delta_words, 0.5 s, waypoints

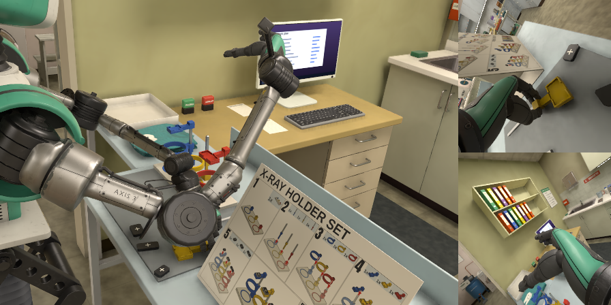R 61 260 1087, -65 16 75, 69 -28 66, 96, tips 15 -12 123, 21 106 124, 4 106 125, -13 107 122, -28 104 102. L -7 767 976, 23 97 11, -45 0 89, 13, tips 14 -31 125, 24 -59 126, 5 -60 125, -10 -40 61, -20 -39 55. Base. Camera 1614, 3 45 89, 100 -8 0

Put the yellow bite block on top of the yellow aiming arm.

R right 0 L up 28 away 2 tipaway 0 close 13t504472489i497515494m500511495r500499496l500499497 B500500500
